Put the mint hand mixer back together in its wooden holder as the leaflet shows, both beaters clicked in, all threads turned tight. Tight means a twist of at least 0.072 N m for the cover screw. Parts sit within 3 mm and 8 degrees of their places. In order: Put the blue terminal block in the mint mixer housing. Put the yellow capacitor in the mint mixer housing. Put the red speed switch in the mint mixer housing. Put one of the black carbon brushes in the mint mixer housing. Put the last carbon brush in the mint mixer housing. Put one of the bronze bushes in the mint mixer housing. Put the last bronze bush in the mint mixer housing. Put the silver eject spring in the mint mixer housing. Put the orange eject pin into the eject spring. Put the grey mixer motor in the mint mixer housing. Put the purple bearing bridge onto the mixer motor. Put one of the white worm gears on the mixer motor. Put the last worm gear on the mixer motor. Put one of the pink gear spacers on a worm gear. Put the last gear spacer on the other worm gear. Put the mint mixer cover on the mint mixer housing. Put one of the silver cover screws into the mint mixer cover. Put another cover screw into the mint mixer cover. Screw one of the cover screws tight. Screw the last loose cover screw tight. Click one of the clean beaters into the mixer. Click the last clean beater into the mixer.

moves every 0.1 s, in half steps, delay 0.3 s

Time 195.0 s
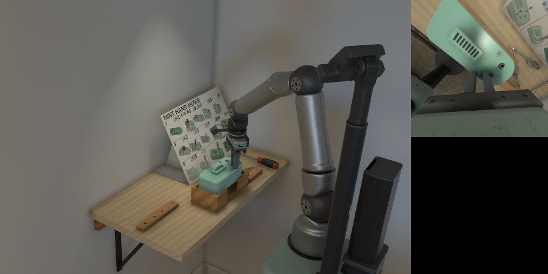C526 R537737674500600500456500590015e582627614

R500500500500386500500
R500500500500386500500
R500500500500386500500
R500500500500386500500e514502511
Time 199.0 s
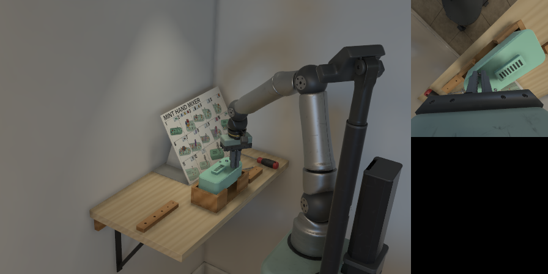C526 R537737674500600500401500488007e584628616

R500500502502616500500
R502500502500616500500
R502500502500614500500e497498496
R502500500502614500500
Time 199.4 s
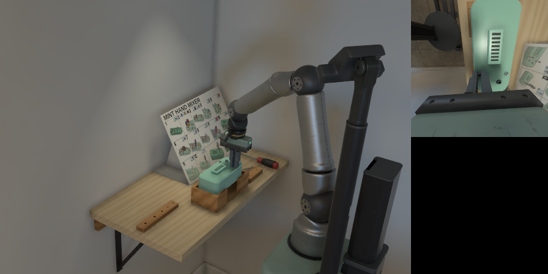C526 R537737674500600500427500568007e582628614

R502500500502614500500
R502500500500614500500
R502500500500606500500
R502500500500566498500
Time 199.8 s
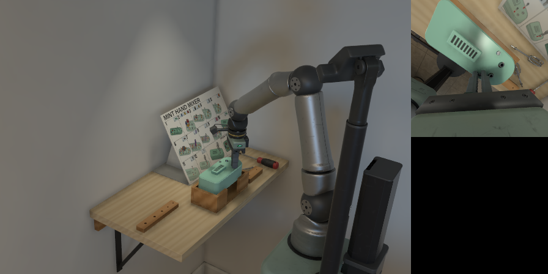C526 R536737674500600500505500600007e580627613

hold
R502500500500502500500
R502500500500500500500
R502500500500500500510
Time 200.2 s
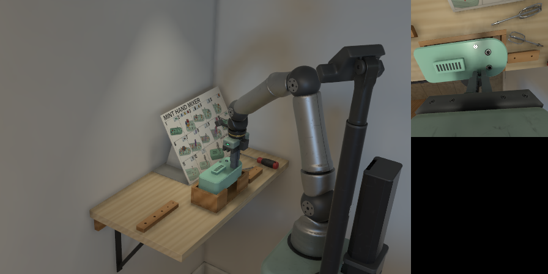C526 R536737674500600500562500578007e579627612

R502500500500498500507
hold
hold
R500500500500492500500
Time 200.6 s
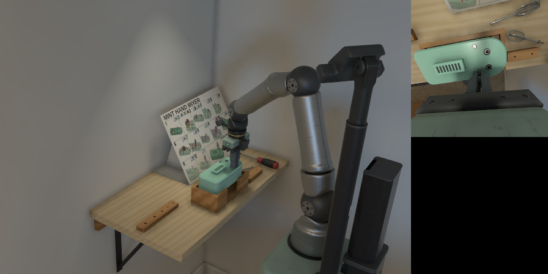C526 R537737674500600500562500578015e579627612

R500500500500452500500
R498500500500408498500
R500500500500390498500
R500500500500386500500
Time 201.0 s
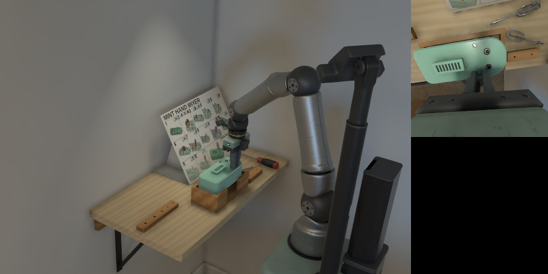C526 R537737674500600500556500583014e579627612

R500500500500386500500
R500500500500386500500e514500511
R500500500498386500500
R502500500498386500500
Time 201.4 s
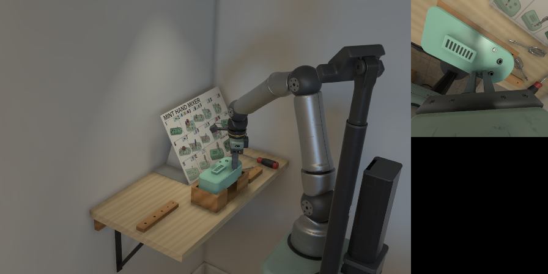C526 R537737674500600500477500597014e581627613

R498500498500386500500
R500500500500386500500
R500500500500386500500
R500500500500386500500
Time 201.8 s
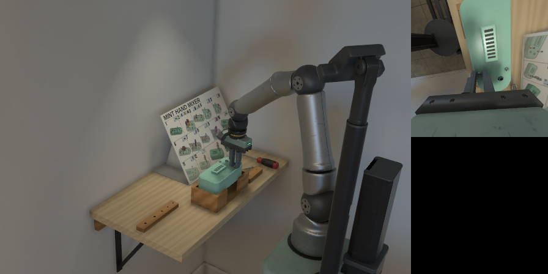C526 R537737674500600500411500545014e583627615

R500500500500386500500
R500500500500386500500
R500500500500386500500e516504511
R500500500500386500500
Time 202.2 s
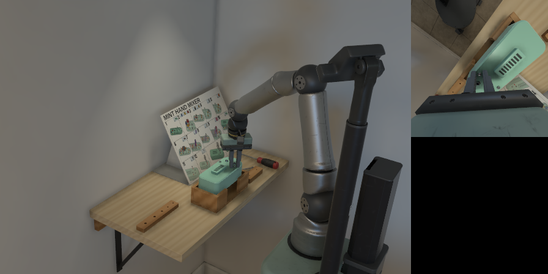C526 R537737674500600500408500461014e585628617

R502500502500386500500
R500500500500386500500
R500500500500386500500
R500500500500386500500
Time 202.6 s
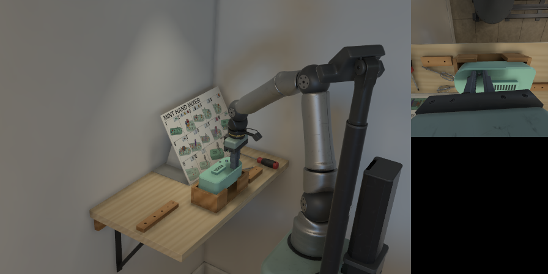C526 R537737674500600500470500405014e588628619

R500500500500386500500
R500500500500386500500e520504519
R500500500500386500500
R500500500500386500500
